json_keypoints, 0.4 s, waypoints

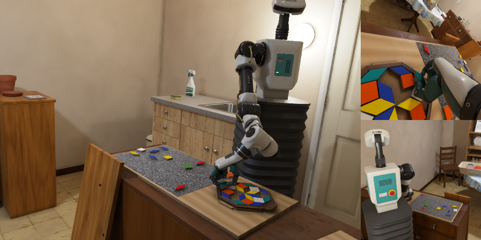R 497 -364 33, 0 0 -100, -15 -99 0, 10, tips 18 29 106, 18 64 108, 7 45 62, -10 43 56, -22 41 51. Base. Camera 1486 -641 496, -97 10 -21, 8 99 7
{"arm": {"points": [497.2, -363.7, 153.3, 499.4, -348.8, 33.3, 495.0, -378.6, 33.3], "thumb": [18.0, 29.2, 106.5], "index": [18.1, 63.7, 108.3], "middle": [6.6, 45.1, 62.5], "ring": [-9.7, 42.9, 55.8], "little": [-21.7, 41.3, 51.0]}, "base": [0.0, 0.0, 0.000]}

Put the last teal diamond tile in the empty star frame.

{"arm": {"points": [495.1, -363.5, 150.3, 496.2, -353.5, 30.3, 493.7, -373.4, 30.3], "thumb": [18.4, 33.7, 103.9], "index": [19.1, 57.4, 105.2], "middle": [6.6, 45.1, 62.4], "ring": [-9.8, 43.2, 55.7], "little": [-21.0, 40.5, 51.7]}, "base": [-0.2, 0.0, 0.000]}
